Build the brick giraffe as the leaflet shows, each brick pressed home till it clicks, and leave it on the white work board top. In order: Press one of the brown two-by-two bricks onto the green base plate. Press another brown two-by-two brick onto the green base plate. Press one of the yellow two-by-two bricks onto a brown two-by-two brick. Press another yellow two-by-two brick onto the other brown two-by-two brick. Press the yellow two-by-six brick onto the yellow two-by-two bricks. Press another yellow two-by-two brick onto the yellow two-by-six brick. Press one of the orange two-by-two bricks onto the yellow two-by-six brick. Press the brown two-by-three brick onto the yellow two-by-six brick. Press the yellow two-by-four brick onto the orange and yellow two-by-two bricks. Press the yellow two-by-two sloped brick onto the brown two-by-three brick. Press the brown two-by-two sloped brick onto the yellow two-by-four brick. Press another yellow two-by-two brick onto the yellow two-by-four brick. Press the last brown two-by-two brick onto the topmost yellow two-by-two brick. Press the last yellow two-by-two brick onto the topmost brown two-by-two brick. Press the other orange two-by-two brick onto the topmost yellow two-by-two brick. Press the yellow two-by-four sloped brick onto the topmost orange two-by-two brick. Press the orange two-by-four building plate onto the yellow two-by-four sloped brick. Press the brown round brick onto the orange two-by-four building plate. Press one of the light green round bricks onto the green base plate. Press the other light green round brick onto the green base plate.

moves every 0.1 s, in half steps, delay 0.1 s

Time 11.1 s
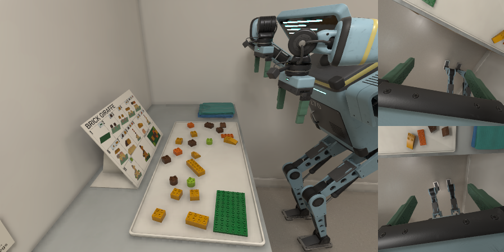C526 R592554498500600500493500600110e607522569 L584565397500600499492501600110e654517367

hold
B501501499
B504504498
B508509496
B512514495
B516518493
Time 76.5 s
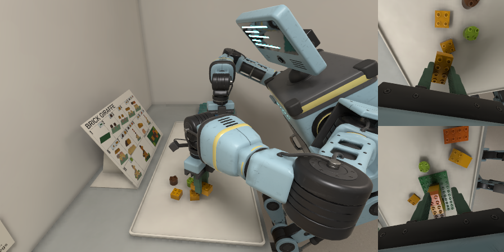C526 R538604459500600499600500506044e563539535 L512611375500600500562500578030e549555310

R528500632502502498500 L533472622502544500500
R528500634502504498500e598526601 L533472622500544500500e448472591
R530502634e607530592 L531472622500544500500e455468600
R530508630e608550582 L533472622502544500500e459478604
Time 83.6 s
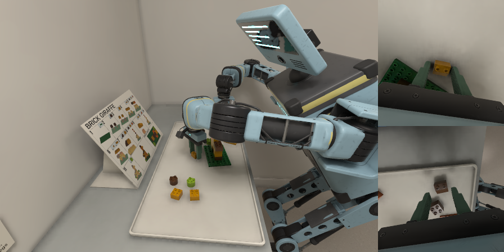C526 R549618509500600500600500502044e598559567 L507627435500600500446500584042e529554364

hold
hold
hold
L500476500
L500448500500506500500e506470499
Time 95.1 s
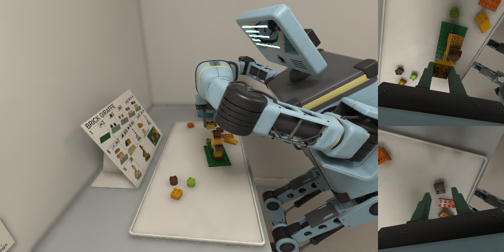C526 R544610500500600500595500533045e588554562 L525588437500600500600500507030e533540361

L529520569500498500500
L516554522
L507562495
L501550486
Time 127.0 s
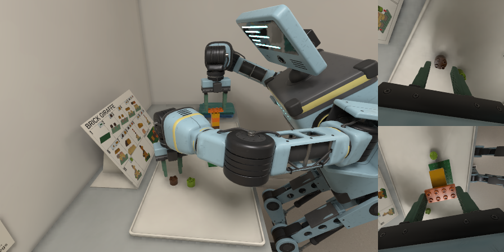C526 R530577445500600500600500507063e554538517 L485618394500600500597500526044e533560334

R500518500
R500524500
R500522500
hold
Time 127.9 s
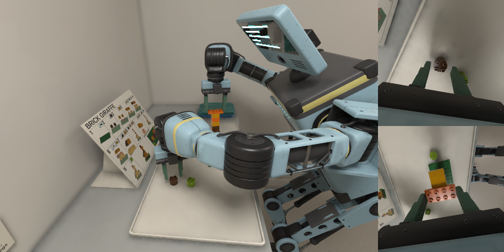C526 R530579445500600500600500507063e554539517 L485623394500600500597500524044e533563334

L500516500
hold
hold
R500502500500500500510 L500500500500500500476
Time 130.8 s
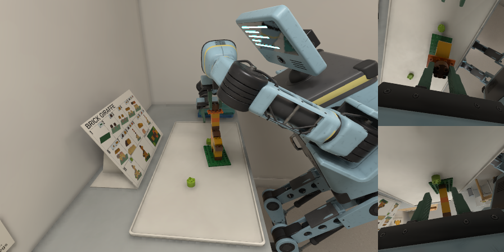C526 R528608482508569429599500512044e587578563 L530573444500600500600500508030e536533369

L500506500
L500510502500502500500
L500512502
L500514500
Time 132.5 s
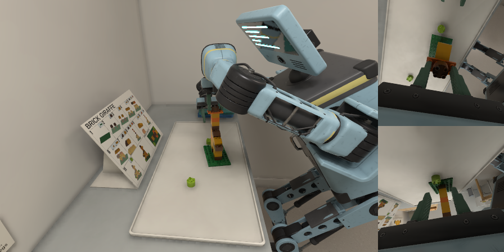C526 R528608482508569429599500512044e587578563 L530576445500600500600500507041e535534369

L482454466502496500500e509480469
L465466432506492501503e506488430
L453506412508492501500
L452548408508490501500
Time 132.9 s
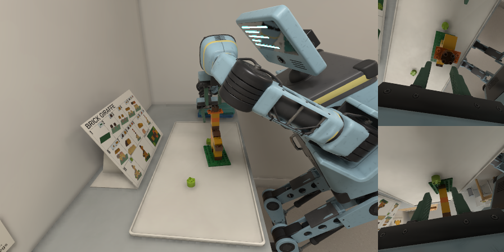C526 R528608482508569428599500512044e587578563 L526568437500600502600500510044e537531361

L453576414508490501500
L456584421508490501500e502552408
L460588421508490501500
L460586423508490501500
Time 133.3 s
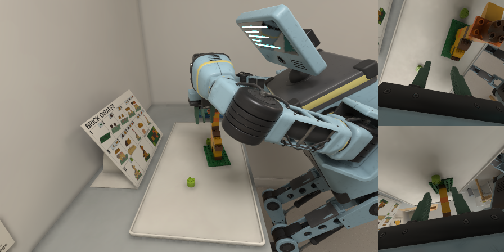C526 R528608482508569429599500512044e587578563 L515582418499600509599500517044e536542340

L460588423508490503500
L458588423508488503500
L460586425508490503500e527548435
L465582434506492503500
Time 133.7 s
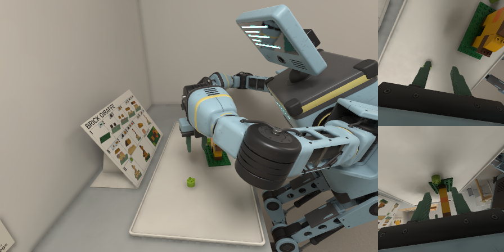C526 R528608482508569429599500512044e587578563 L506601401496599515597500525044e540555323

L478570457504494502500
L490552481502496500500
L496528496
hold
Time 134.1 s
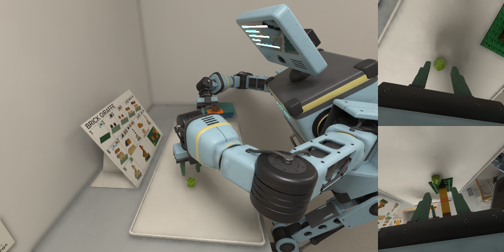C526 R528608482508570429599500512044e587578563 L501616391495598518596500529044e543563315

hold
hold
hold
L500524500500502500500
L500546500
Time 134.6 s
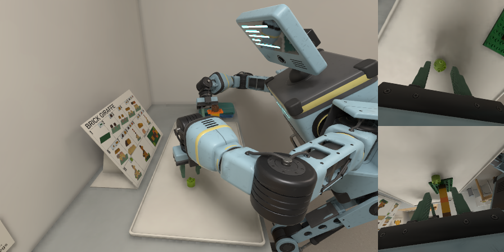C526 R528608482508569429599500512044e587578563 L501617391495598518596500529044e543563315

L500546500
L500534500
L500518500
hold
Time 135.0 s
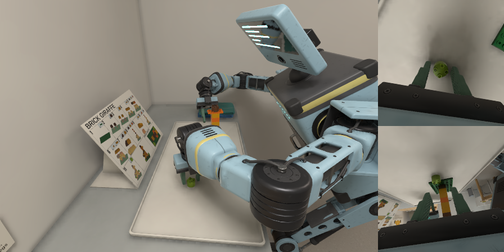C526 R528608482508570429599500512044e587578563 L501626391495598518596500528044e543568315

hold
L500500500500500500476
hold
hold
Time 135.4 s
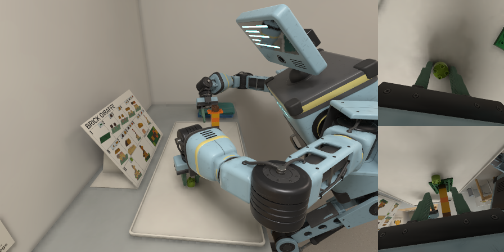C526 R528608482508569429599500512044e587578563 L501627391495598518596500528031e543568315

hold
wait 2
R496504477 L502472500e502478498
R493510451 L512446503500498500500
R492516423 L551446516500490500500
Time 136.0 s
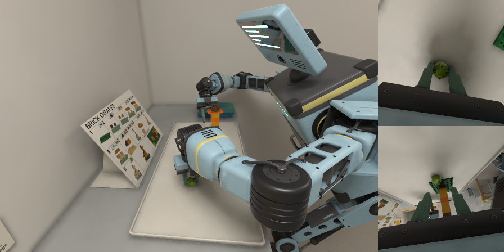C526 R528608480508569429599500512044e586578562 L501625392495598518596500528031e543566315

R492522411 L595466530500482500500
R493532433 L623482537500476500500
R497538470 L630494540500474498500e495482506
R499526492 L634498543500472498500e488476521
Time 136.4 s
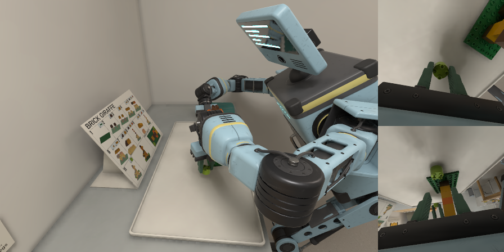C526 R526614464509570429599500512044e577582555 L522616398491598517591501542032e545561314

R500510500 L632500544500472496500
L617502555500468496500
L587502568498462498500
L508504573498464498500
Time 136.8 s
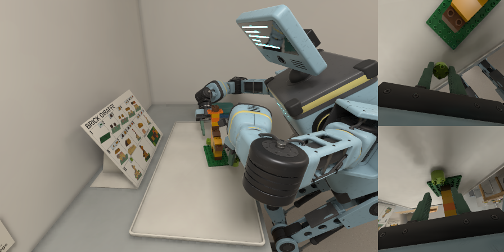C526 R526616463508570429599500512044e577583555 L548616409488598515578500562031e536556329

L436510570500472498500e473502565
L433528545502482498500e484514536
L463540522
L485528508
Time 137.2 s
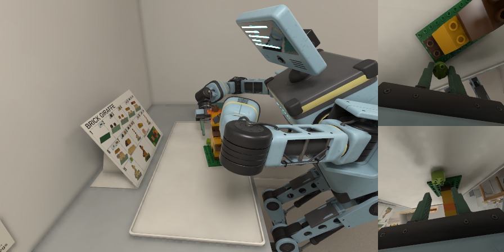C526 R526617463508570429599500512044e577583555 L541619420486598512566500575031e532557339

L496510502500500502500
hold
hold
L498504502
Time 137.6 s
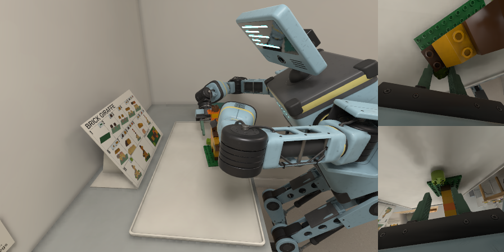C526 R526617463508570429599500512044e577583555 L539623421485598512566500576031e532559340

L496506502500498500500
L498510500
L500512500
L500518500
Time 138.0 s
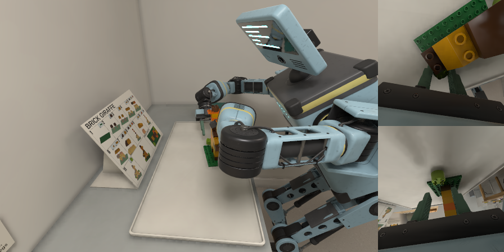C526 R526617463508570429599500512044e577583555 L538624422485598512565500576031e531560340

L500524500
L500526500
hold
hold
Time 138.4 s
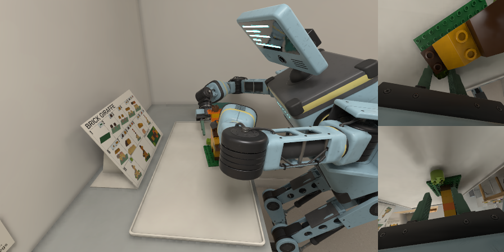C526 R526616463508570429599500512044e577583555 L538624422484598513565500576031e531561340

L500512500
L500500500
L498496502
hold
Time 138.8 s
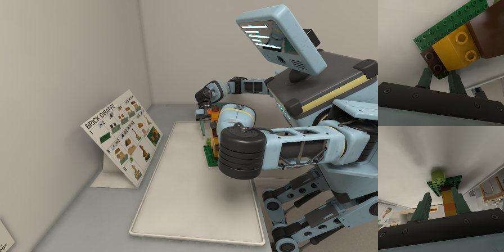C526 R526617463508570429599500512044e577583555 L538624422485598512565500576031e531561340

L498502500
L498508500
L500516500
L500522500
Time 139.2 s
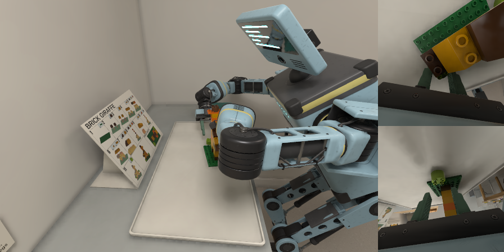C526 R526616463508570429599500512044e577583555 L538625422485598512565500576031e531561340

L500522500
hold
hold
R498522498 L500510500
R499542494 L500502500
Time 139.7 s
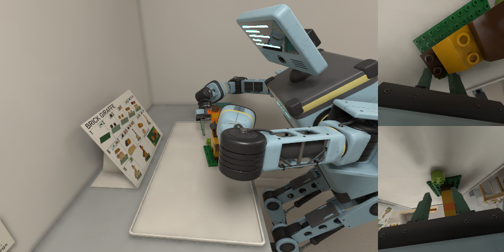C526 R526617463508570429599500512044e577583555 L538625422484598513565500576031e531562340

R500544496e500512498
R500532498 Le500492500
R500516500
hold
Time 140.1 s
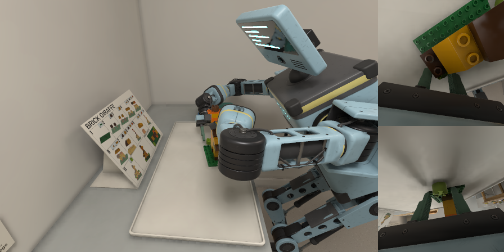C526 R526625462508569429599500512044e577586555 L538625422485598512565500576031e531561340

hold
R500500500500500500476 L500500500500500498510
hold
hold
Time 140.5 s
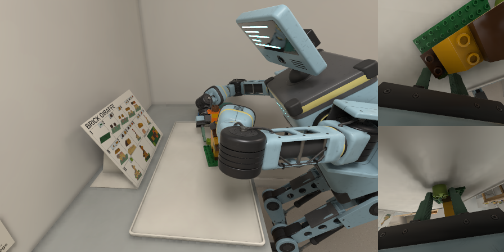C526 R526625462508569429599500512031e577586555 L538625422485598513565500576041e531561340

hold
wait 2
R498472500 L502478496
R495448493500494500500 L505456488
R481458472500474500500 L514440459496500496500
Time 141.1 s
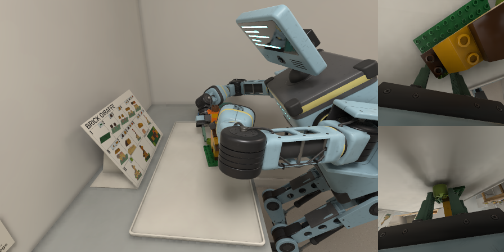C526 R525621462508569429599500512030e575584554 L538622421486598513565500576041e532558339

R469488450500458498500 L524434426493500491503
R479514449500468500500 L526436404491502489500
R500528462 L529440395489502487500e554474411
R508524481 L533444397489500487500e562476412
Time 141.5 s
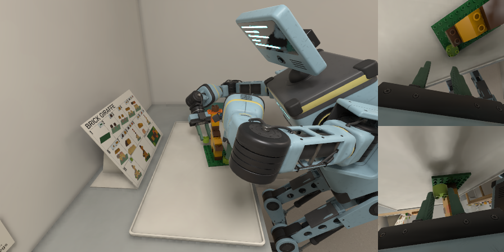C526 R521619454524569432594500533030e564585544 L542610407490599509565500576044e538553326

L532448405489500489500
L522460424491500491500
L514472447493500493500
L507486475
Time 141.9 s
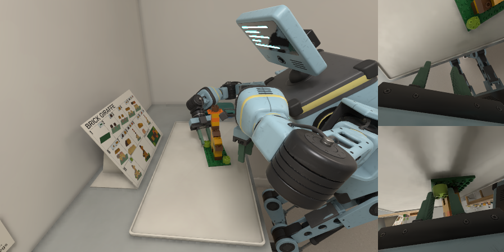C526 R522622452524570432594500533030e564587543 L549599386499600502565500576044e552550308

L503496492
hold
hold
R498500498
R498500496500498498500
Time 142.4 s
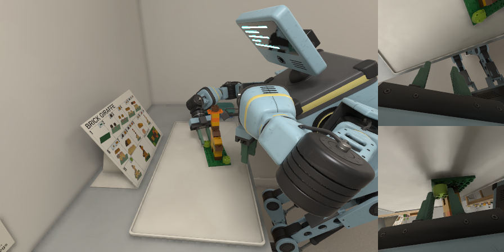C526 R522622452524570432594500533030e564587543 L550597384500600500565500576044e553550307

R498502496
R500504498
R502508500
R500512500
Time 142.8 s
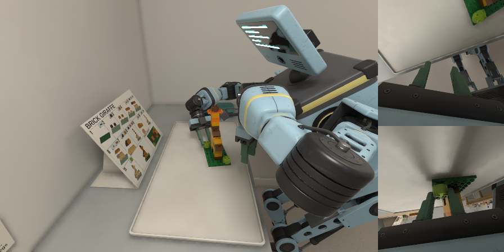C526 R522622451525569432594500534030e563587542 L550597384500600500565500576044e553550307

R500518500
R500526500
R500526500
hold
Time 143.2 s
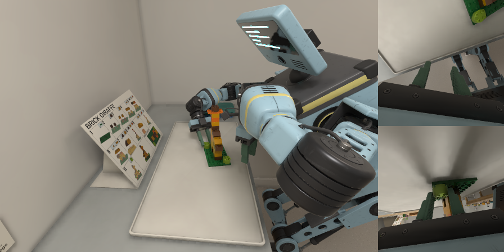C526 R522623451525568431594500534030e563588542 L550597384500600500565500576044e553550308

hold
R500512500
R500504500504500500511
R500502500
L500500500
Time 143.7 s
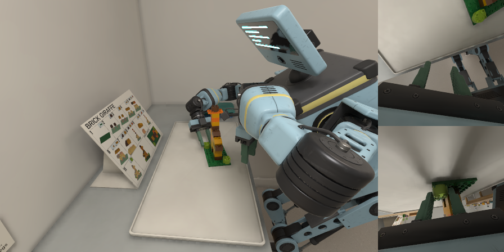C526 R522624451525569432594500534040e564588542 L550598384500600500565500576044e553550307

hold
R500496502
R497478512e501482506
R491458525e505472513
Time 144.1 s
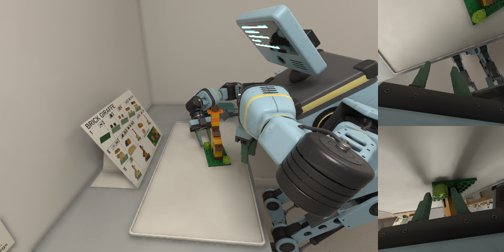C526 R522622452525569432594500534041e563586542 L550597384500600500565500576044e553550307

R486438551
R482424574
R481418586
R483424585
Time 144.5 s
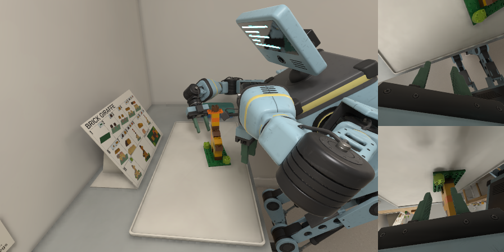C526 R519609464524570432594500534041e566581546 L550597384500600500565500576044e553550307

R487442567
R491460545
R495482524
hold
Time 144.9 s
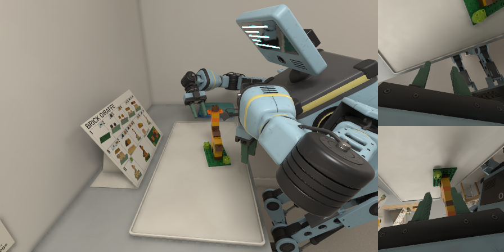C526 R516597477525569432594500534041e569575550 L550597384500600500565500576044e553550307

hold
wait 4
R502502498
hold
R500500500
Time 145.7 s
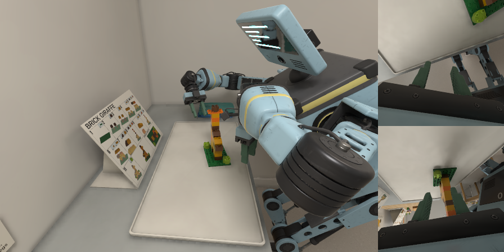C526 R516597477525570433594500534041e569575550 L550597384500600500565500576044e553550307

hold
hold
hold
hold
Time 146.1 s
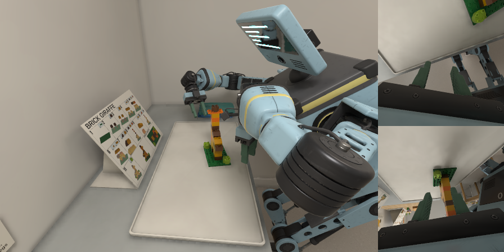C526 R516597477525570433594500534041e569575550 L550597384500600500565500576044e553550307

hold
hold
hold
hold
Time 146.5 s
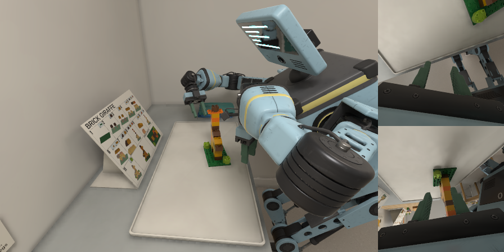C526 R516597477525570433594500534041e569575550 L550597384500600500565500576044e553550307

done
